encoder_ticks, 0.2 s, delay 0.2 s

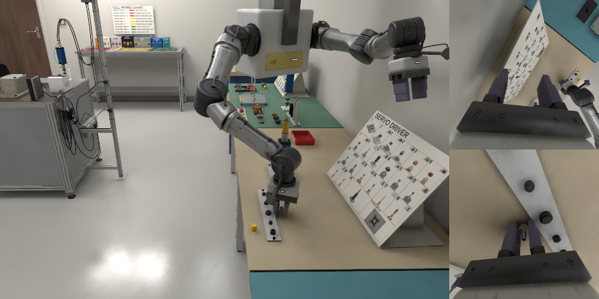R joints 60 46 -87 70 76 -66 78, 559 -378 18, -1 -1 -100, -78 -63 1, 18. L joints 87 -13 -54 35 45 -90 32, 711 -76 387, 36 -3 -93, -13 -99 -1, 55. Torso joints 435. Base. Camera 1200 -978 633, -78 47 -42, 51 86 0
2730,2570,1057,2847,2909,1296,2934,18,3033,1896,1432,2446,2554,1024,2418,55,435,0,0,2048

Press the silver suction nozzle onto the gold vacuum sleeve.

2727,2567,1059,2844,2910,1304,2927,0,3033,1897,1432,2449,2554,1022,2419,55,435,0,0,2048
